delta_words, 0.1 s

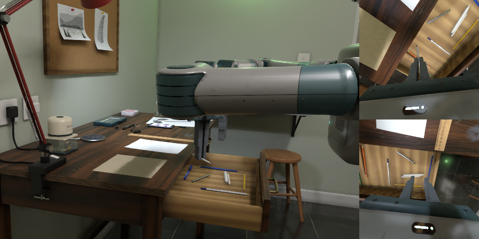R 179 273 1204, 0 100 1, 27 -1 96, 33. L 79 284 963, 0 100 0, 87 -1 50, 5. Base. Camera 1072, 1 18 98, 100 -5 0

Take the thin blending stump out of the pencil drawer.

R right 8 down 14 near 13 cw 25 L left 58 down 1 near 4 cw 12 close 1
